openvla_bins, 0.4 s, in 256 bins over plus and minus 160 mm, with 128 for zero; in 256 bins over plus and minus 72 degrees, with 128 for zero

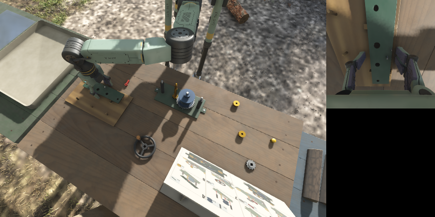R -299 -96 757, 2 42 91, 47 -81 36, 78. Base. Camera 1496, -2 -41 -91

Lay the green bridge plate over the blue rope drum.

129 129 130 128 128 128 80 128 128 128
